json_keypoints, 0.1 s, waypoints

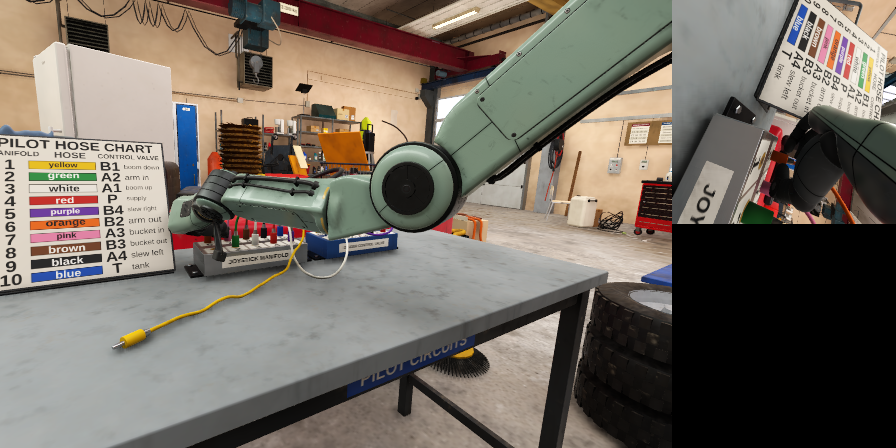R 908 112 926, 60 -68 -43, 75 66 2, 11, tips 22 35 128, 23 77 130, 8 53 90, -13 49 80. Camera 133 435 1100, 71 -68 -18, -69 -73 4
{"arm": {"points": [836.2, 192.8, 977.6, 896.6, 101.6, 925.9, 919.6, 121.7, 926.4], "thumb": [22.4, 35.2, 128.4], "index": [23.4, 77.0, 130.2], "middle": [8.3, 52.8, 89.5], "ring": [-13.4, 48.8, 79.6]}}

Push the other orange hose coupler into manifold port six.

{"arm": {"points": [817.1, 214.2, 996.0, 877.1, 122.5, 944.6, 901.0, 143.4, 945.0], "thumb": [22.3, 34.8, 129.3], "index": [22.9, 78.1, 130.4], "middle": [8.3, 52.8, 89.7], "ring": [-13.4, 48.9, 79.0]}}
